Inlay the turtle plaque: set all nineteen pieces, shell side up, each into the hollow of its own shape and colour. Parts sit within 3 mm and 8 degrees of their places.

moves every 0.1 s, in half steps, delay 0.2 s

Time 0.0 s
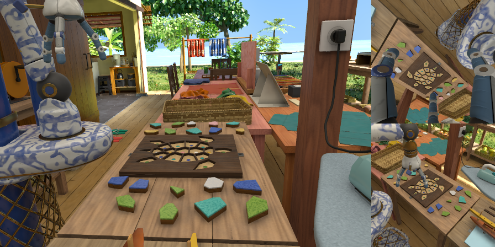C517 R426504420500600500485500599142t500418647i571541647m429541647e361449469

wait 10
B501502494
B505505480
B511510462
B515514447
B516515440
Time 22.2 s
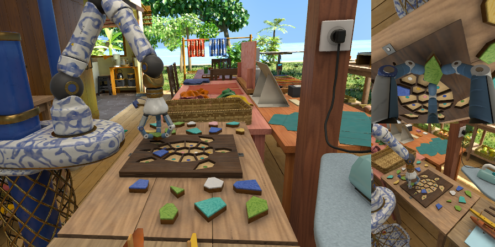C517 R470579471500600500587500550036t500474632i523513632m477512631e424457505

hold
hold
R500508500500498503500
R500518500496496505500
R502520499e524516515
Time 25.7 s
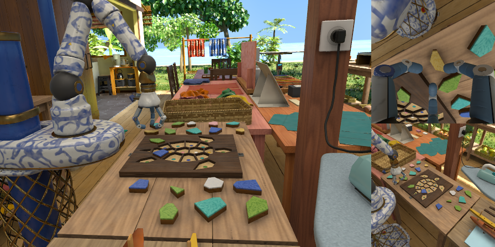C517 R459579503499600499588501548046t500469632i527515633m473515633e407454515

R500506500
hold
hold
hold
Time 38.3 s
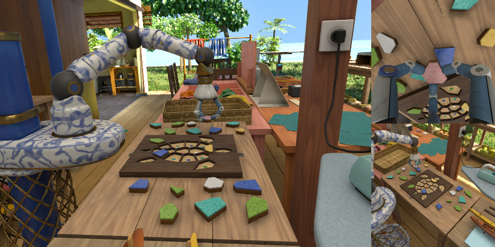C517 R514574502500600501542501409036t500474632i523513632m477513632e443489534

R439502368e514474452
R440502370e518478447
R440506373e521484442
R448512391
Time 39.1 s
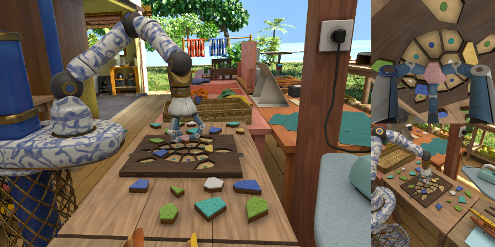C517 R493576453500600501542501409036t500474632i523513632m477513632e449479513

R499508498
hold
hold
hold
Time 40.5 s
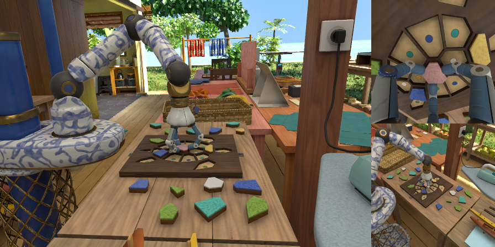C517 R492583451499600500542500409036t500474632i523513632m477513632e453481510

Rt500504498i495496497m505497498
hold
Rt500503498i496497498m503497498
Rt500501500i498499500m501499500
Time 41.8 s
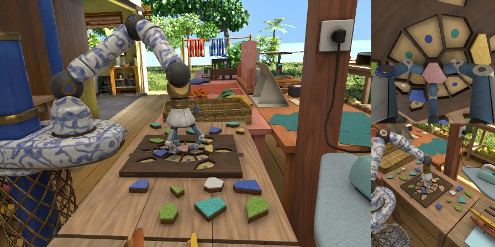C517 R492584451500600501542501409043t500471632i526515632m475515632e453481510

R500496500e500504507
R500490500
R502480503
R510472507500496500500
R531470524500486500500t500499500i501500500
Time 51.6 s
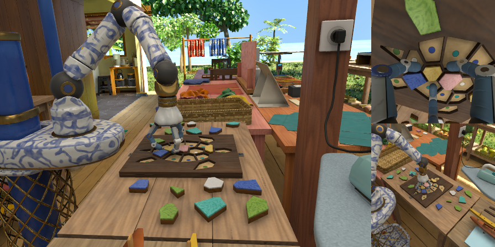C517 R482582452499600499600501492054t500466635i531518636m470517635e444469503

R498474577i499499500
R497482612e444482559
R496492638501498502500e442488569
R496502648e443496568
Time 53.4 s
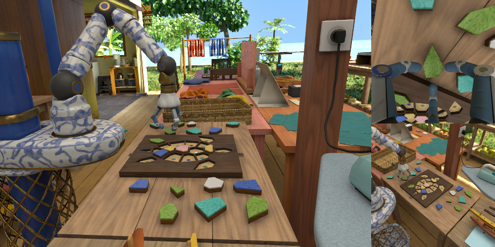C517 R479581504500600499600500493052t500466635i530517635m471517635e421466528

R500526500
R500522500
R496512508500498500500
R495504514
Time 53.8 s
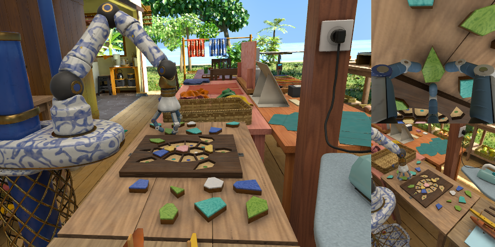C517 R479585504499600499600501493052t500466635i530517635m471517635e423468529

hold
R498500501
R500500497
hold
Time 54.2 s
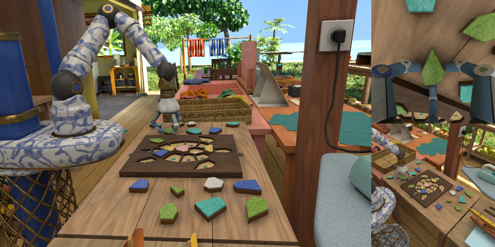C517 R478586506499600499600501494052t500466635i530517635m471517635e423468529

R502500499
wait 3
Rt500505498i495498498m504497498
hold
Ri496498498m504498498
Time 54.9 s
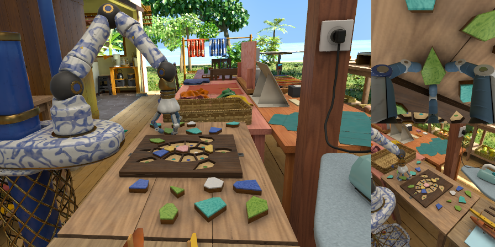C517 R478586506499600499600501494052t500466634i530517635m471517635e423468529

Rt500498501i500499500m501500500
Rt500500501i497498499m503498499
Rt500503499i495497498m505497498
hold
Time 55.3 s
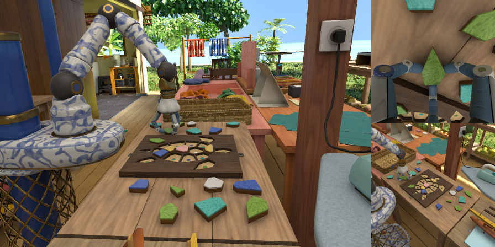C517 R478586506499600499600501494046t500469633i527516634m473516633e423468529

Rt500505496i493496496m507497496
Rt500505497
hold
hold
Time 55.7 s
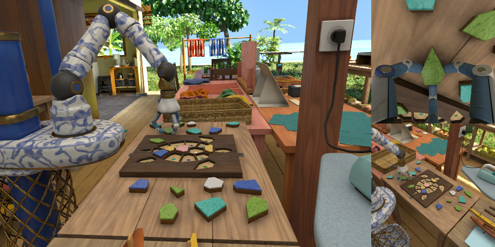C517 R478586506499600499600501494044t500469633i526515633m474515633e423468529

R500490500
R500478500
R504466495
R513458488e488490494
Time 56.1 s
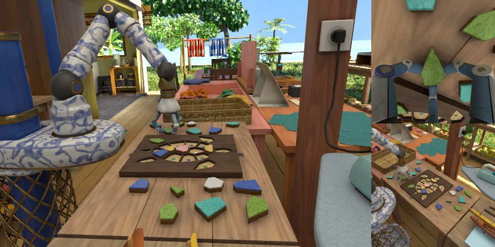C517 R478585505499600499600501494044t500470633i526515633m474515632e423468529

R533456470500496500500e507498490
R552460453500492500500
R576472431498488501500
R590488420500486500500
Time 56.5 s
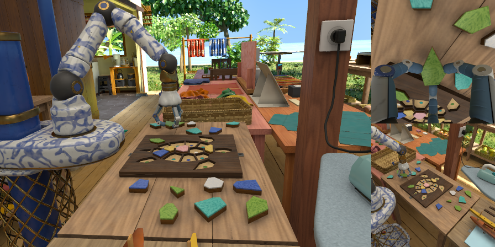C517 R481577503500600499600500495044t500470633i526515633m474515632e421466527

R598500414500486500500e593542460
R594504415500486500500e589548458
R582510426499488498500e576548458
R567516440500490497500e560542460
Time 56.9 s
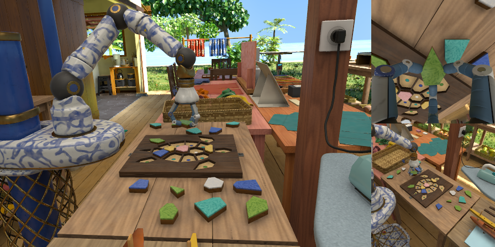C517 R500574488499600499600501504044t500470633i526515633m474515632e437471520

R543518460500494497500
R523516480
R508512494
R502510499
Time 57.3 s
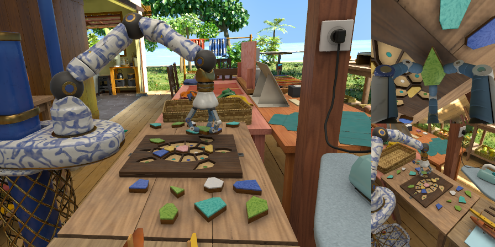C517 R514577475498600500599502511044t500470633i526515633m474515632e451480513

hold
hold
hold
hold
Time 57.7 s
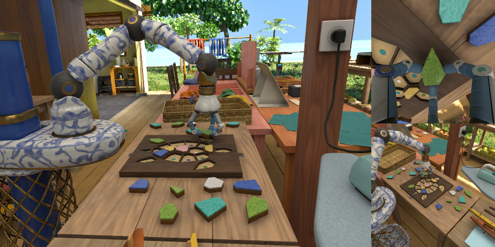C517 R515579474499600500599501511044t500470633i526515633m474515632e452482512

hold
R500508503503498500500
R500516503
R500520500503500500500
R500518500
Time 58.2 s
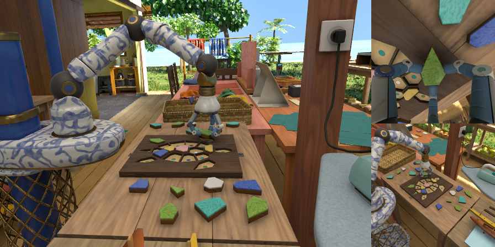C517 R515580475499600500599501512044t500470633i526515633m474515632e452482512

R500514500
R500508500
R500504500
hold
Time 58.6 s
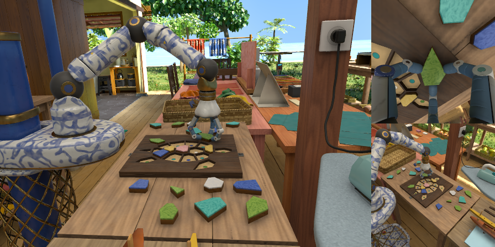C517 R515583475499600502599501512044t500470633i526515632m474515632e454483511

hold
Rt500502499i497498498m503499499
Rt500499500i499500500m501500500
Ri501500500m499500500
Rt500499502i501501500m499501500
Rt500498504i502501501m498501502
Ri502502502m497502503
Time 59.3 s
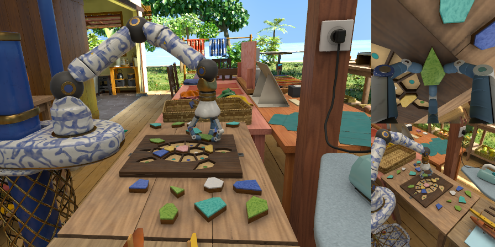C517 R515584475499600501599501512046t500468633i527515633m473515632e454483511

Rt500496504i503501503m497502504
Rt500495503i502501502
Rt500496501m497502503
Rt500498500m497502503
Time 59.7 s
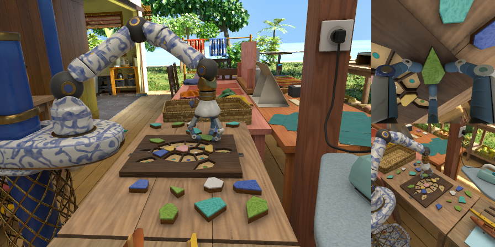C517 R515583475499600501599501512050t500468635i529517635m472516634e454483511

Rt500498499
Rt500499498i501500501m496503503
Rt500499500
Rt500500502m495503503
Ri501501501m495503504
Rt500501502m494504504
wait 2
Rm493504503
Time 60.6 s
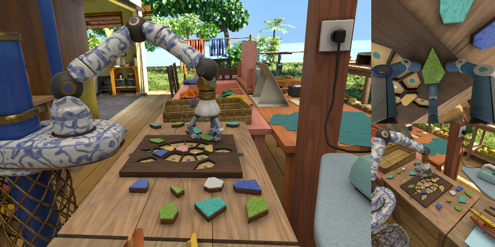C517 R515583475499600501599500512052t500466636i530517636m472516635e454483511

Rt500501500
R500506500t500501499i500499500
R500500500t500501498m493504503
R502488499t500500499
R502476499t500499501
R507468510500504500500t500498503i501501502m499500501
R518466527500512500500t500498502m503498499
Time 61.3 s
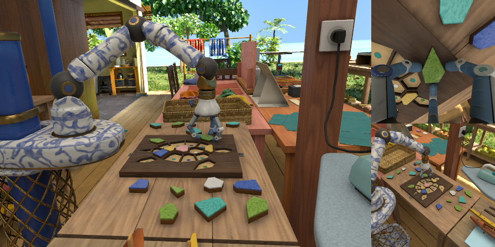C517 R515582475499600501599501512055t500467635i531517636m466520638e453482511

R535474554500522500500t500498501m504498499
R553484578498534501500e512536536
R570492600498544501500e520554540
R578498611500548500500e525564534
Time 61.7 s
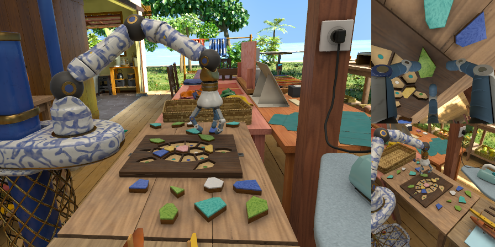C517 R518576478499600501600501506057t500465637i532518638m466519638e452482513

R581502614500550500500e530572520
R581506614500550497500e538580507
R575512606500546497500
R563516590500538497500
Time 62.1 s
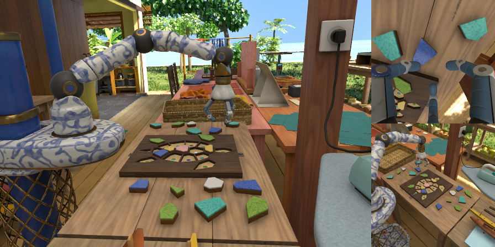C517 R534574503498600500595502470057t500464637i532518638m468519638e457495520

R545518564502528499500
R528520537502516499500
R514518515503508498500
R506512505
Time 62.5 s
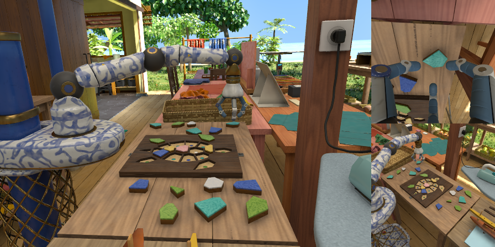C517 R546577522499600499583500444057t500464637i532518638m468519638e466513515

R501508502502500499500
hold
hold
hold
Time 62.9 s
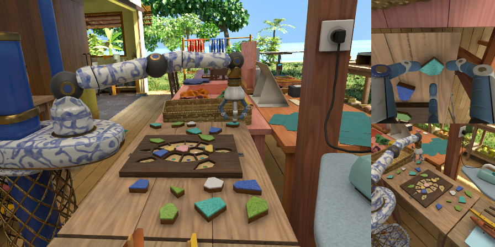C517 R548580525499600500581500441057t500464637i532518638m468519638e468517513

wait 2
R502504499t500503496i496498494m504497494
R503512500t500504498i498499499m503498499
R503516500t500504499i495497499m505497499
R502516499t500501499i498499498m501499498
